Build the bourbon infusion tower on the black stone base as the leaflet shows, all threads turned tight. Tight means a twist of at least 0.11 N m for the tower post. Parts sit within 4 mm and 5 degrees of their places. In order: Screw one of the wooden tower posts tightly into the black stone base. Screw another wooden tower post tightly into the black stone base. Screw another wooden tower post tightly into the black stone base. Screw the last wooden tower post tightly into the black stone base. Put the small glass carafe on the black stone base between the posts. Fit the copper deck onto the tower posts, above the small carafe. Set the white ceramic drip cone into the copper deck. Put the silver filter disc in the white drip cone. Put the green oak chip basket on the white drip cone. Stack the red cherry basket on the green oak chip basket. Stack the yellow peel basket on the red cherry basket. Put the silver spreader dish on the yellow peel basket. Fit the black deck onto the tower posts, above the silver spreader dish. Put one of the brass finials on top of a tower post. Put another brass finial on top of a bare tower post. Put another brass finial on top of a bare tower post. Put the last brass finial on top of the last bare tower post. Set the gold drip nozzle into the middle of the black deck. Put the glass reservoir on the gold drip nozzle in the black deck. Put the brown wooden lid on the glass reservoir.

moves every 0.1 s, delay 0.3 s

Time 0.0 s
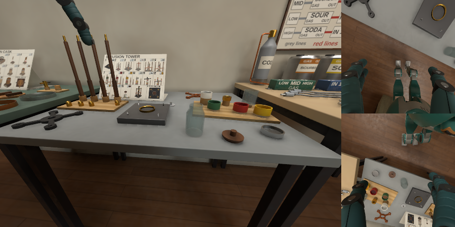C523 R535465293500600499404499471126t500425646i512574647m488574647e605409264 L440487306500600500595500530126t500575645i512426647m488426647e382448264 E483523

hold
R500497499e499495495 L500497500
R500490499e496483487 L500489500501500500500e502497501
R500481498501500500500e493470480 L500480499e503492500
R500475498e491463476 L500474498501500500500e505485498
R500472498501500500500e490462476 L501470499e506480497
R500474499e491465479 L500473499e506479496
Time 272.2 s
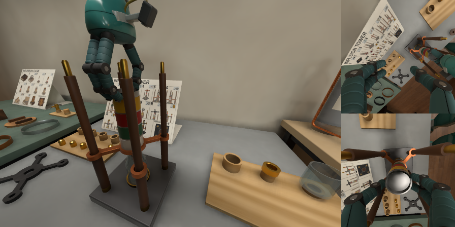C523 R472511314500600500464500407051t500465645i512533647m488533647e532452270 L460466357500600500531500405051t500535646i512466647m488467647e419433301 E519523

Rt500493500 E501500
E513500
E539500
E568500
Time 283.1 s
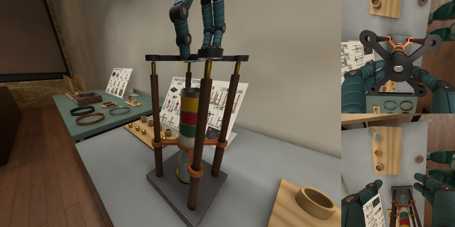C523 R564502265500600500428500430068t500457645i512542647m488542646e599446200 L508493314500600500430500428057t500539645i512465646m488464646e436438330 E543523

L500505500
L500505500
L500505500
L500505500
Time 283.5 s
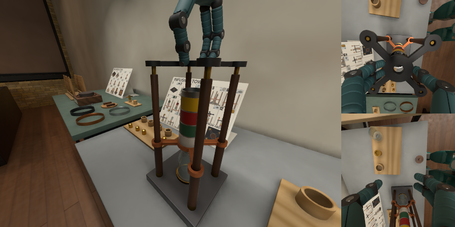C523 R564502265500600500428500430068t500457645i512542647m488542646e599446200 L508496314500600500430500428057t500539645i512465646m488464646e436439330 E543523

L500505499
L500505499
L500505500
hold
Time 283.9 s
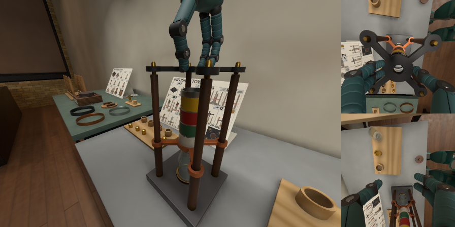C523 R564502265500600500428500430068t500457645i512542647m488542646e599446200 L508498314500600500430500428057t500539645i512465646m488464646e436440331 E543523

L500499500
hold
hold
hold
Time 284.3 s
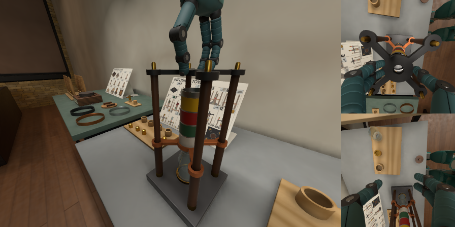C523 R564502265500600500428500430068t500457645i512542647m488542646e599446200 L508499314500600501430501428057t500539645i512465646m488464646e436440331 E543523

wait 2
Lt500483497i500513498m500513498
Lt500496500i500503500m500503500
L500499500t500501500i500499500m500499500
L500498500t500502500i500498500m500498500
L500498500t500503500i500497500m500497500
L500497500t500505500i500493500m500494500
L500496500t500507500i500491500m500492500
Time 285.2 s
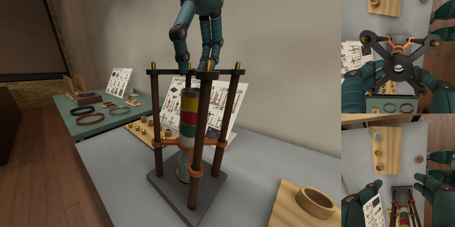C523 R564502265500600500428500430068t500457645i512542647m488542646e599446200 L508499314500600501430500428060t500541645i512464647m488463647e436440331 E543523

L500495500t500504500i500493500
L500494500t500501500
L500495500
L500497500
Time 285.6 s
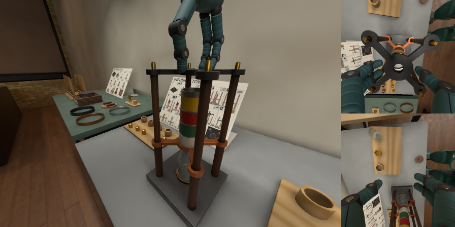C523 R564502265500600500428500430068t500457645i512542647m488542646e599446200 L508498314500600500430500428071t500546645i512458647m488458647e436440331 E543523

hold
hold
hold
L497491504500498500500t500491500i500508500m500508500
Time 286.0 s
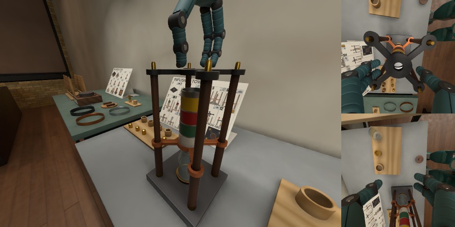C523 R564502265500600500428500430068t500457645i512542647m488542646e599446200 L508496314500600500430500428076t500548645i512454647m488454647e436439331 E543523

L493482510500494500500t500488500i500512500m500512500
L484480524500487500500t500488500i500512500m500512500
L474486537500480500500t500488500i500512500m500512500
L469500545500474500500t500495500i500503500m500503500
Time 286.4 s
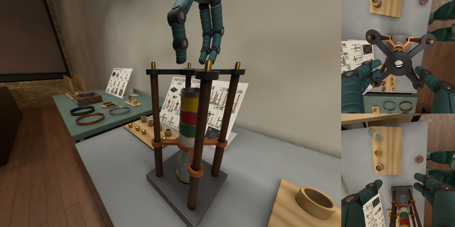C523 R564502265500600500428500430068t500457645i512542647m488542646e599446200 L507493315500600500432500427068t500543645i512458647m488458647e436439330 E543523

L468516546500470500500t500494499i500505499m500505499e470506496
L474531540501467500500t500497500i500504500m500503500
L482540533501466500500t500496500i500505500m500505500
L489546527500466500500i500504500m500504500
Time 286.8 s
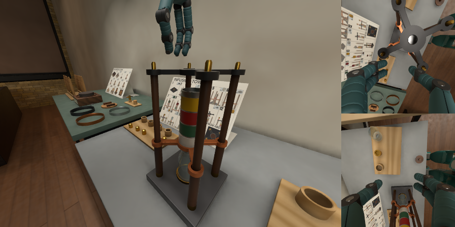C523 R564502265500600500428500430068t500457645i512542647m488542646e599446200 L496490331500600500459500409045t500531645i512469647m488469647e425439329 E543523

L493548525501466500500t500492498i500506499m500506499
L497549523501466499500t500499500i500502500m500502500
L499550521501466499500t500493499i500505499m500505499
L500551519500466499500t500502501i500499500m500499500e509514506
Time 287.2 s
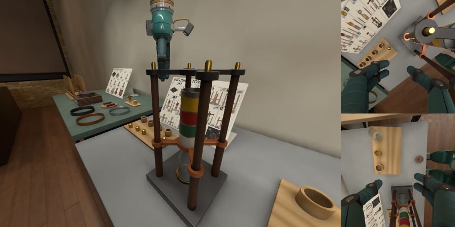C523 R564502265500600500428500430068t500457645i512542647m488542646e599447200 L489508345500600500509500400036t500527645i512474646m488474646e417444329 E543523

L500553518500466499500i500499501m500499501
L501556517501467499500t500504501m500498501
L500559514501468500500
L500558510501472500500
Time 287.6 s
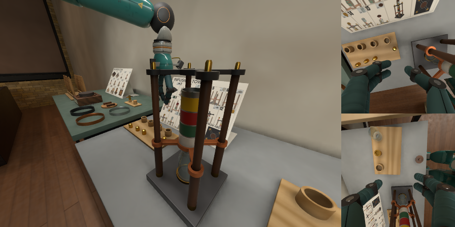C523 R564502265500600500428500430068t500457645i512542647m488542646e599446200 L488530354500600500557500418029t500523645i512477646m488477646e420451332 E543523

L500554507501477499500
L500542503500485499500
L500529501500491499500
L501515500e506505501
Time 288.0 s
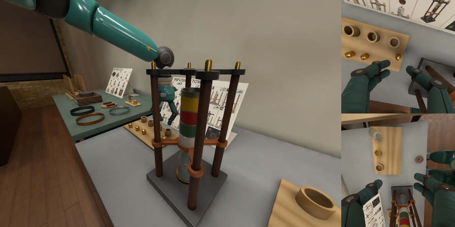C523 R564502265500600500428500430068t500457645i512542647m488542646e599446200 L489555360499600500587500451033t500526645i512475647m488475647e427462335 E543523

L500505500501499500500
hold
hold
L500508497499500500500
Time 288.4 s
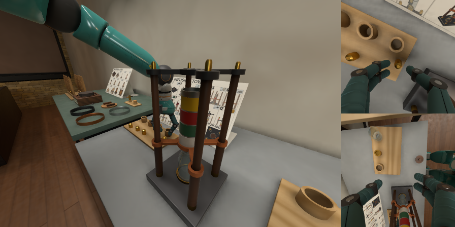C523 R564502265500600500428500430068t500457645i512542647m488542646e599446200 L489565361500600500592500462033t500526645i512475647m488475647e431469336 E543523

L500517495
L499521495
L500519498
L500512500
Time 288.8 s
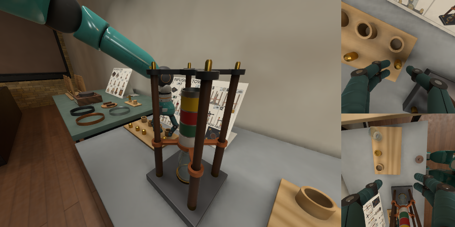C523 R564502265500600500428500430068t500457645i512542647m488542646e599446200 L489566360500600500592500462033t500526645i512475647m488475647e431469336 E543523

hold
L500501500
hold
hold
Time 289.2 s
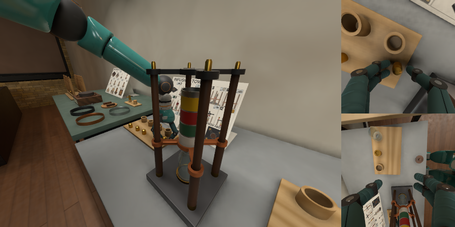C523 R564502265500600500428500430068t500457645i512542647m488542646e599446200 L489574359500600500592500462033t500526645i512475647m488475647e433473336 E543523

hold
Lt500495500i500506500m500505500
hold
Lt500495500i500506500m500505500
Lt500495500i500506500m500505500
Lt500495500i500506500m500505500
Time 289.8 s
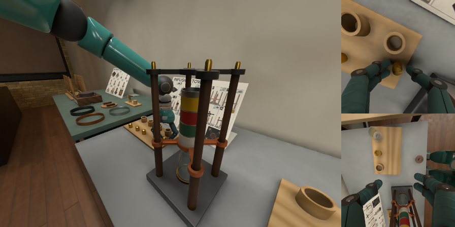C523 R564502265500600500428500430068t500457645i512542647m488542646e599446200 L488574359500600500592500462033t500526645i512475647m488475647e433474336 E543523

Lt500495500i500506500m500505500
Lt500495500i500506499m500505500
Lt500501500i500501499m500505500
Lm500506500
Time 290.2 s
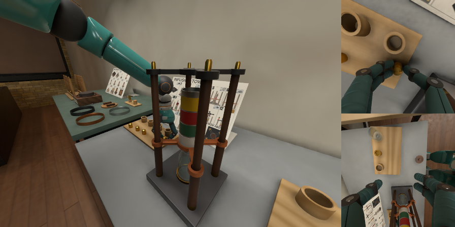C523 R564502265500600500428500430068t500457645i512542647m488542646e599446200 L488574359500600500592500462018t500518645i512484647m488482647e433473336 E543523

Lt500496498i500505498m500502499
Lt500490497i500507498m500502498
Lt500491498i500505499
Lt500492498i500506499m500503499
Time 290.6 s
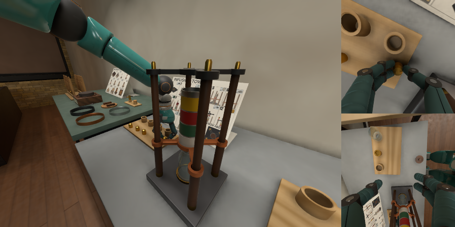C523 R564502265500600500428500430068t500457645i512542647m488542646e599446200 L488574359500600500592500462015t500519646i512485647m488487647e433473336 E543523

Li500507498m500505498
hold
Lt500493497
hold
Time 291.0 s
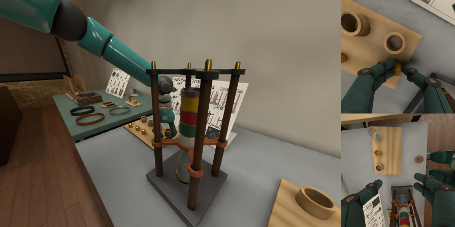C523 R564502265500600500428500430068t500457645i512542647m488542646e599446200 L488574359500600500592500462013t500516646i512486647m488486647e433473336 E543523

L500494500t500492497
L500483500
L500468500
L499453499
L499444496i500508497m500506498
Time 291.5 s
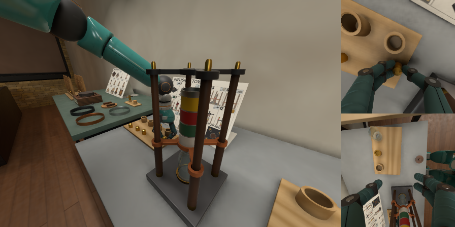C523 R564502265500600500428500430068t500457645i512542647m488542646e599446200 L488574359500600500592500462013t500516646i512486647m488486646e433473336 E543523

L497439493500500501500t500491497i500509497m500507498
L495439489e483469493
L494440485t500490496e481470491
L491443478e478474489
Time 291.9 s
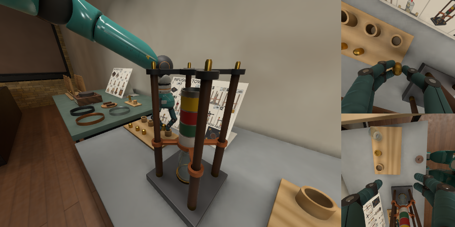C523 R564502265500600500428500430068t500457645i512542647m488542646e599446200 L488555358501600500592500462013t500516646i512486647m488486646e427463335 E543523

L489445471e476477487
L491447467
L496449465
L505450465
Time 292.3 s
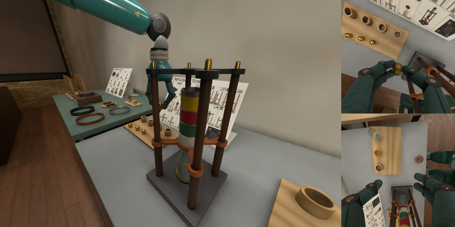C523 R564502265500600500428500430068t500457645i512542647m488542646e599446200 L485530351500600500592500461012t500516645i512486647m488486647e418450331 E543523

L513449466
L520450467
L526453467e526480501
L530458464500499500500
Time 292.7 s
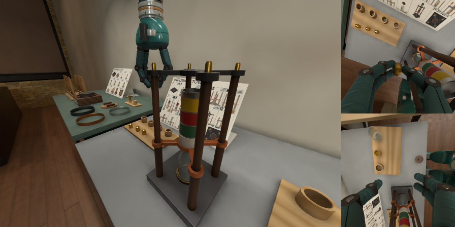C523 R564502265500600500428500430068t500457645i512542647m488542646e599447200 L484508336500600500592500461012t500516645i512486647m488486647e411443327 E543523

L531464458
L530474452
L527486447e537483497
L523500450e533486496
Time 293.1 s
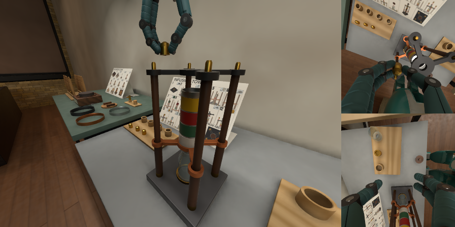C523 R564502265500600500428500430068t500457645i512542647m488542646e599447200 L494487322500600500592500462012t500516645i512486647m488486647e421435327 E543523

L517514459e528492497
L511522472499501499500
L505525487
L501520497
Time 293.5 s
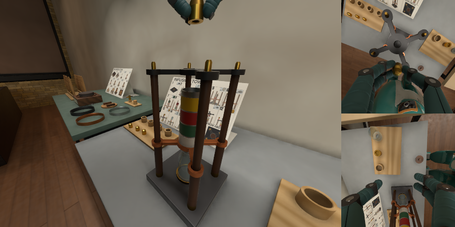C523 R564502265500600500428500430068t500457645i512542647m488542646e599446200 L505481300499600501592501462012t500516645i512486647m488486647e437428325 E543523

hold
L500502500
hold
hold
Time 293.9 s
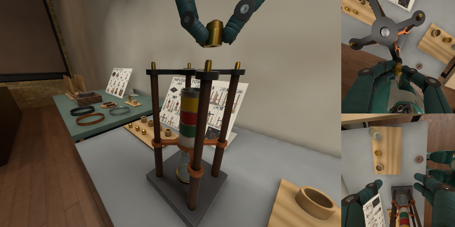C523 R564502265500600500428500430068t500457645i512542647m488542646e599446200 L508490293500600500592500461012t500516645i512486647m488486647e443429326 E543523

L500501500
L499503499502500501500
L499504499503500502500
L499504499
L500505500
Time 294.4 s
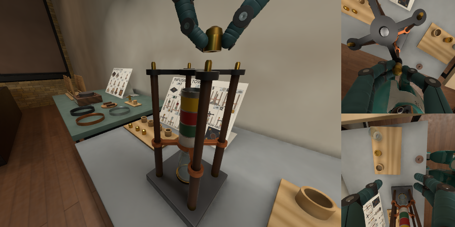C523 R564502265500600500428500430068t500457645i512542647m488542646e599446200 L508491293500600500592500461012t500516645i512486647m488486647e443429326 E543523

L500505500
L500505500
L500506500
L500506500
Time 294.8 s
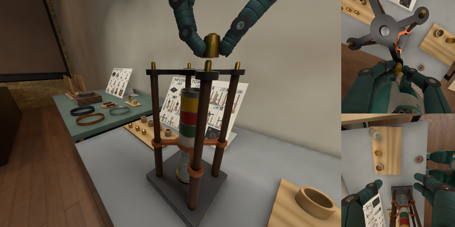C523 R564502265500600500428500430068t500457645i512542647m488542646e599446200 L508493293498600503592503461012t500516645i512486647m488486647e444430326 E543523

L500506499
L500505499
L500504500
hold
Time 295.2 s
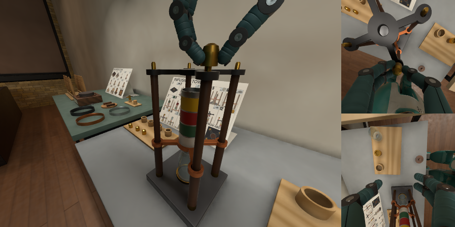C523 R564502265500600500428500430068t500457645i512542647m488542646e599446200 L508495293498600503592503461012t500516645i512486647m488486647e445431327 E543523

L500500500
hold
hold
hold
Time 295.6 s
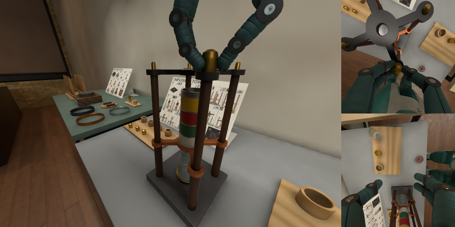C523 R564502265500600500428500430068t500457645i512542647m488542646e599446200 L508497293498600503592503461012t500515645i512486647m488486647e445431327 E543523

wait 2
Lt500492497i500508497m500507497
Lt500496499i500504499m500504499
L500499500t500501500i500499500m500499500
Lt500501500i500498500m500498500
Lt500502500i500497500m500497500
Lt500503500i500497500m500496500
Lt500509500i500490500m500491500
Li500491499
L500493500t500505500i500494499
L500484500
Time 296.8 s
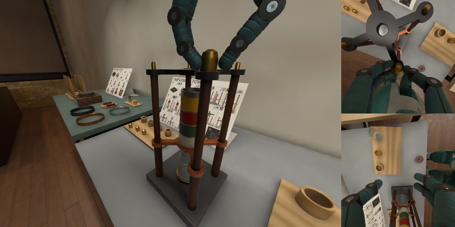C523 R564502265500600500428500430068t500457645i512542647m488542646e599446200 L508496293498600502592503461020t500519646i512482648m488482647e445431327 E543523

L497476505500499500500
L494474512500497500500
L487478526500493500500
L480485541500488500500
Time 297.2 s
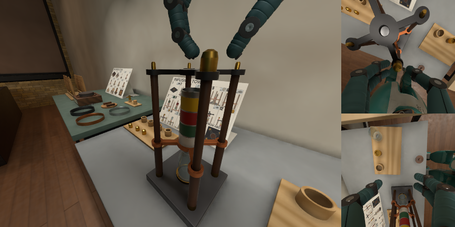C523 R564502265500600500428500430068t500457645i512542647m488542646e599446200 L508492293498600503592503461033t500526646i512475647m488475647e444430326 E543523

L475494550499483500500
L473501553500480499500e461508498
L472512550500478500500
L472522545500475500500
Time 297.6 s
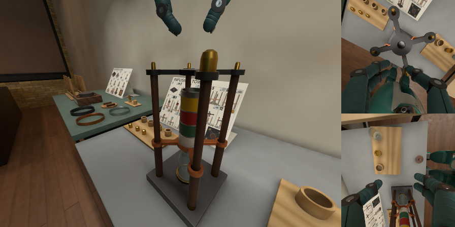C523 R564502265500600500428500430068t500457645i512542647m488542646e599446200 L501483306498600502597502474034t500526646i512475647m488475647e434430326 E543523

L474533542500473500500
L476538539501473499500
L478541536501472499500
L479543534501470500500
